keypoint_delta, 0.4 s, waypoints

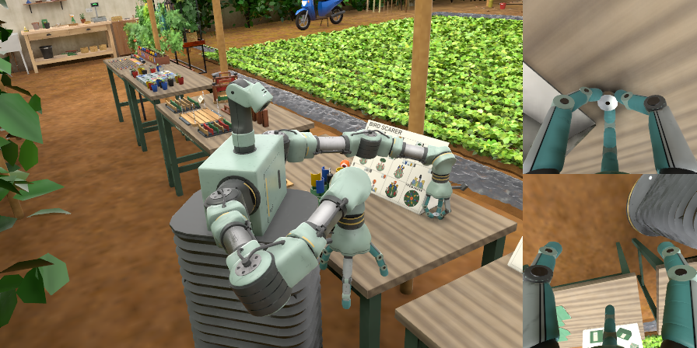R 148 664 824, 1 100 0, 30 0 96, 142, tips 0 -82 147, 71 41 147, -71 41 147. L 601 926 1496, 0 100 0, 45 0 -89, 22, tips 0 17 146, 18 -11 146, -17 -10 146. Base. Camera 942, -4 42 91, 100 9 0

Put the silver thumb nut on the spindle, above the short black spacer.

R500500500500500500500500500 L489428494494501514507501488t500484492i480512489m520511489 B500500500
